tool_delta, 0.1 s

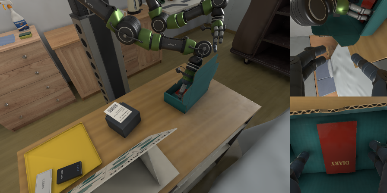R 180 583 571, 0 100 0, 70 0 71, 115, tips 0 -67 146, 12 65 147, -12 65 147. L 337 396 718, -20 38 -90, 15 92 36, 48, tips 0 33 146, 12 -32 147, -12 -32 146. Base. Camera 1430, -6 72 69, 100 8 0

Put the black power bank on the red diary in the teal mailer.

R507495448498495497501t500500500i500500500m500500500 L500500500500500500501t500500499i500500500m500501500 B500500500
